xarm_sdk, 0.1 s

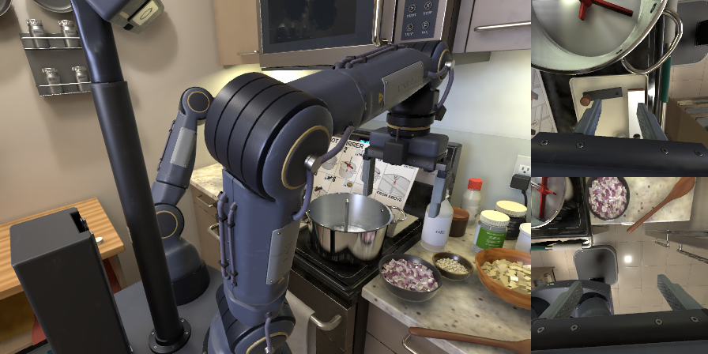R 332 -298 344, 0 0 -100, 0 -100 0, 110. L 516 143 147, 0 0 -100, -98 19 0, 51. Base. Camera -145 -499 585, 59 71 -37, 75 -65 -5
right.set_servo_cartesian([331.6, -297.7, 343.7, -179.9, 0.1, 0.0])
right.set_gripper_position(850)
left.set_servo_cartesian([515.7, 142.7, 146.7, -179.9, -0.1, -101.1])
left.set_gripper_position(397)
base.move(0.0, 0.0, 0.0)

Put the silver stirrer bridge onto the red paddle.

right.set_servo_cartesian([331.4, -297.5, 343.8, -179.9, 0.1, 0.0])
left.set_servo_cartesian([502.9, 189.2, 120.1, -180.0, -0.1, -98.1])
base.move(0.0, 0.1, 0.0)
